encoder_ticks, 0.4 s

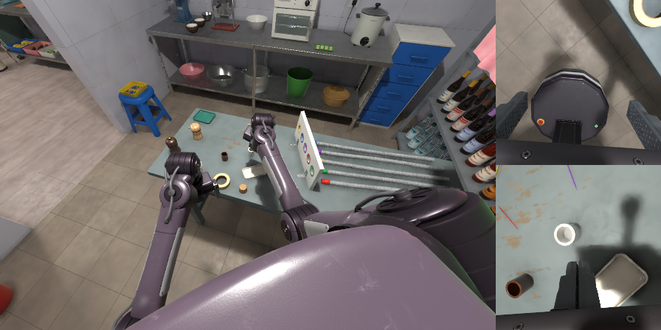R joints 21 1 9 78 17 -81 29, 611 -323 107, 30 -5 -95, -79 -57 -22, 1. L joints 14 -7 -35 95 7 -111 29, 443 -20 156, 0 0 -100, 0 -100 0, 110. Torso joints 841. Camera 122 -35 743, 53 -27 -80, -46 -89 0
2291,2057,2154,2940,2243,1123,2379,1,2208,1969,1648,3131,2128,789,2380,110,841

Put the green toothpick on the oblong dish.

2352,2025,2265,2880,2256,1017,2393,0,2208,1969,1648,3131,2128,789,2380,110,841
